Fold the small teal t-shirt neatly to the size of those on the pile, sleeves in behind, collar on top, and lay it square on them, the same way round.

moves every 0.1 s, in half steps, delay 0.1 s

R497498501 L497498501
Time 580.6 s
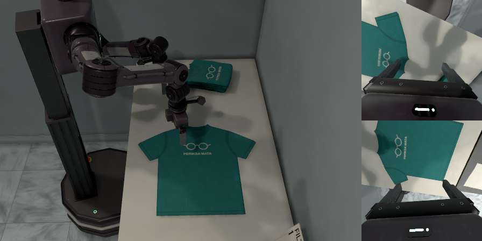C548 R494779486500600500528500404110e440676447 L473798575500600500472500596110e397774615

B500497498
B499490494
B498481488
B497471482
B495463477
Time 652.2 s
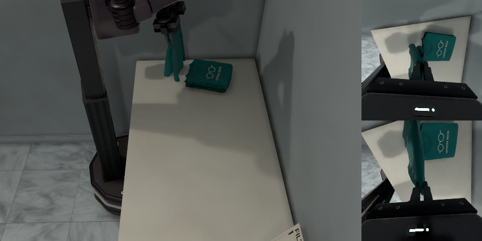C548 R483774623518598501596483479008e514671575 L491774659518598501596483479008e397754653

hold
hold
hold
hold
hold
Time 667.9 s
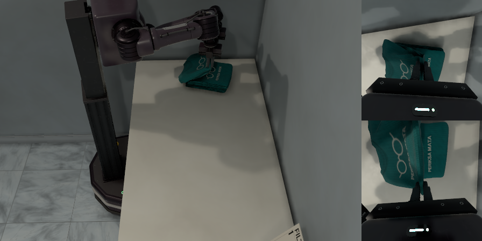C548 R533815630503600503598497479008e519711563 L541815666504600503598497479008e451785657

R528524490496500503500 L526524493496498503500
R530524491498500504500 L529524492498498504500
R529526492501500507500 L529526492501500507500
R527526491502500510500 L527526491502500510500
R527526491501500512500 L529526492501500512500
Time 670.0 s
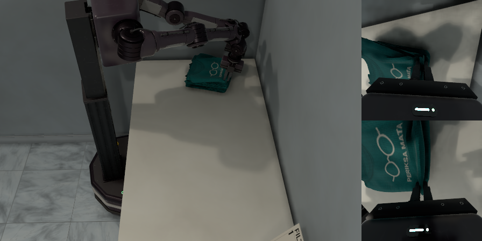C548 R554834626480598504596520480008e510733580 L562834661480598504596521480008e486752654

L491494500
R488494496499500497500 L487490503499500497500
R483488498498500495500 L481484502498500495500
R476480499497500492500 L471480503499500493500
R470474501497500489500 L469474504498500490500
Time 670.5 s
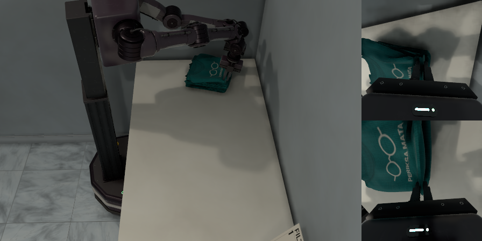C548 R553833626482598504596518480007e512731578 L561833662482598504596518480008e481760655

R467468503497500487500 L466470505497500487500
R461464505498500486500 L461466505497500485500
R458462503497500485500 L458464508497500485500
R455462504496500487500 L456462507497498487500
R454462506497500489500 L454462506497498489500
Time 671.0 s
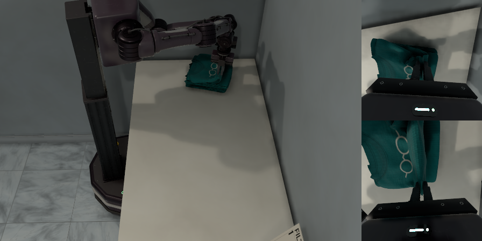C548 R544824627495600501598505479007e519721566 L552825663495600501598505479008e464778655

R455464504498500490500 L455464504498500490500
R454466501498500490500 L456466502497500492500
R457468500497500492500e500476500 L458468503497500492500
R462474500498500495500e498478504 L463472501499500493500
R468478501498500495500 L468476501500500496500
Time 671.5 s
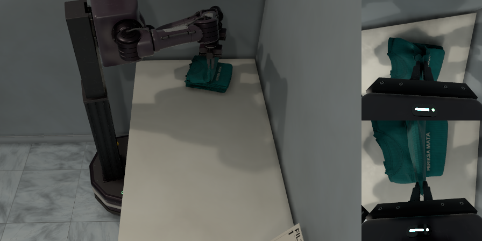C548 R531814629506600499598494479007e520713563 L539814665506600499598494480008e448787654

R475482501 L475482501500500496500
R482488500499500497500 L483488498
R490494497 L490494497498500499500
hold
hold
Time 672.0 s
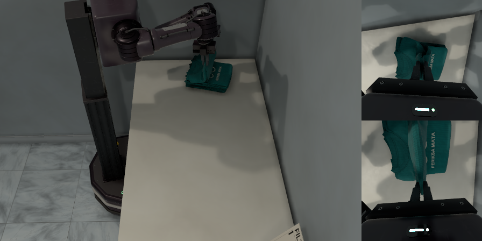C548 R526811629509600498597491479007e519711563 L534811665509600498598491480008e445788654

hold
hold
R498494499 L498494499
R498484499e499488502 L498484499e504482506
R497472496e499474502 L498470499e504468506
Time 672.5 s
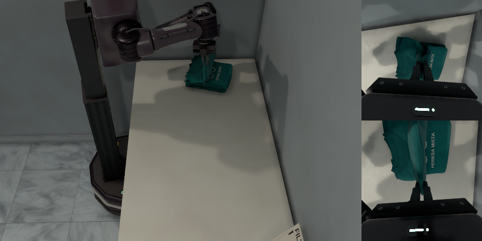C548 R527810629508600498597491479007e519711563 L534810665508600498598491480008e445788654

R497460496e499464502 L498460499e504460502
R496450498e500458500 L497450496e507458499
R498450499e499456502 L499450497e507456499
R499454497e499458502 L499454497e506456501
R499456497e499460502 L498458499e504458500
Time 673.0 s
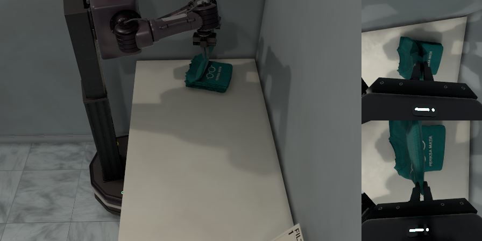C548 R526798629508600498597491479007e519701563 L534798665509600498598491480008e446778654

R499458497e499462502 L498458499e504458500
R498460499e499462502 L496460498e504458500
R496462498e499464502 L497460496e504458500
R496460498e499462502 L498458499e504458500
R499458497e499462502 L498458499e504458500
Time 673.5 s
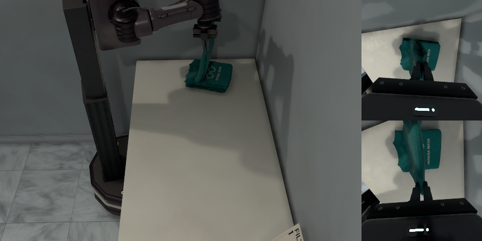C548 R526787629508600498597492479007e519689563 L534787665509600498598491480008e445767654

R499460497e499462502 L498460499e504458500
R497460496e499462502 L499460497e504458500
R496466498e500466504 L499466497e503458499
R498476499e500476504 L496476498e501466498
L496490498
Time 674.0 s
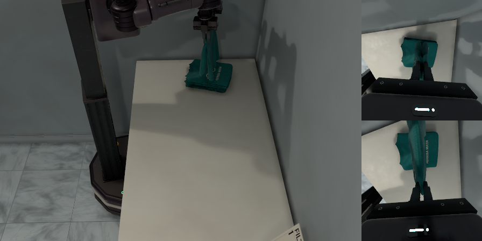C548 R527777629508600498597491479007e519678563 L534777665509600498598491480008e445755654

hold
hold
R499496497501500498500
hold
hold
